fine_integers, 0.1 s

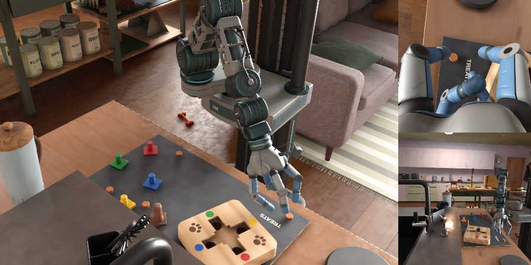R 408 382 848, 15 52 -84, 81 -56 -20, 52, tips 0 -47 158, 48 0 158, 0 24 157, 24 0 98. Camera 1205 759 1712, -62 -51 -59, -64 77 0
40784,38202,84751,-23955,-11746,-5320,5181,0,-4705,15785,4779,0,15770,0,2376,15726,2351,0,9835

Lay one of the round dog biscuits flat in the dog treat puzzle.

40694,39493,83337,-23763,-11791,-5203,5172,0,-4686,15782,4759,0,15764,0,2433,15800,2338,0,9872
